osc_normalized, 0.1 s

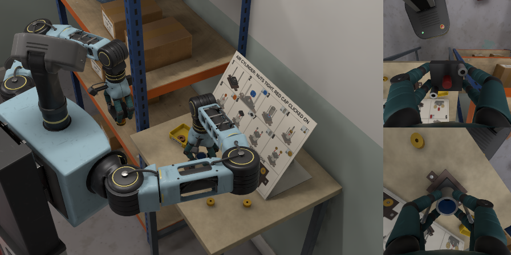R 450 -114 77, -1 0 -100, -51 86 0, 17, tips 19 -17 130, 19 17 130, -19 17 130, -19 -18 130. L 330 134 195, 0 0 -100, 25 97 0, 52, tips 19 33 131, 19 -35 131, -19 -34 131, -19 34 131. Base. Camera -340 -859 1255, 51 51 -69, 71 -70 1

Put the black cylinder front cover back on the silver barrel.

[0.003, -0.003, -0.014, 0.000, 0.000, 0.000, 0.95, 0.000, 0.000, 0.000, 0.000, 0.000, 0.000, 0.000, 0.000, 0.000, 0.000, 0.000, 0.000, 0.000, 0.000, 0.000, 0.000, 0.000, 0.000, 0.34, 0.000, 0.000, 0.000, 0.000, 0.000, 0.000, 0.000, 0.000, 0.000, 0.000, 0.000, 0.000, 0.000, 0.000, 0.000]
